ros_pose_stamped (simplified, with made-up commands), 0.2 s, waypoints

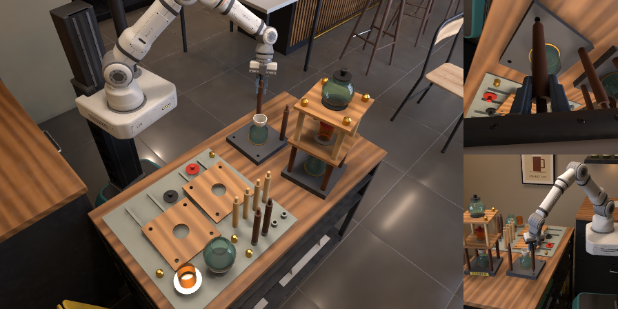R 486 375 207, 20 -36 -91, 87 50 0, 21. Camera 1094 -644 1082, -40 55 -73, 79 61 2
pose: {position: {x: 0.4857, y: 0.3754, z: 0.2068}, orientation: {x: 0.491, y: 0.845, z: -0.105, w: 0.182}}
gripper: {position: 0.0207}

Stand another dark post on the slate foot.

pose: {position: {x: 0.4865, y: 0.3742, z: 0.1841}, orientation: {x: 0.491, y: 0.846, z: -0.105, w: 0.178}}
gripper: {position: 0.0000}
